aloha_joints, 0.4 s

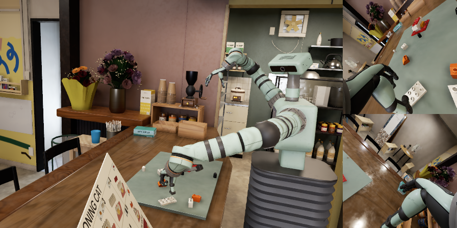R joints 131 65 -80 108 -115 106 -142, 421 -103 420, 0 0 -100, 100 0 0, 81, tips 13 -10 103, 18 89 104, 3 90 105. L joints 50 87 -68 60 164 -65 -60, 474 552 58, 3 -3 -100, -75 66 -4, 28, tips 13 -11 91, 13 -67 91, 5 -37 62. Torso joints 311. Base. Camera 215 1400 526, 29 -94 -19, -95 -31 6
[0.880, 1.519, -1.195, 1.052, 2.867, -1.137, -1.050, 0.35, 0.013, -0.011, 0.091, 0.013, -0.067, 0.091, 0.005, -0.037, 0.062, 2.288, 1.134, -1.405, 1.878, -2.000, 1.843, -2.472, 1.00, 0.013, -0.010, 0.103, 0.018, 0.089, 0.104, 0.003, 0.090, 0.105, 0.311, 0.000, 0.000, 0.000]

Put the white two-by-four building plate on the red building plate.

[0.817, 1.486, -1.118, 1.026, 2.825, -1.132, -1.056, 0.35, 0.013, -0.011, 0.091, 0.013, -0.068, 0.091, 0.005, -0.037, 0.062, 2.288, 1.133, -1.405, 1.878, -2.000, 1.843, -2.471, 1.00, 0.013, -0.010, 0.103, 0.018, 0.089, 0.104, 0.003, 0.090, 0.105, 0.312, 0.000, 0.000, 0.000]
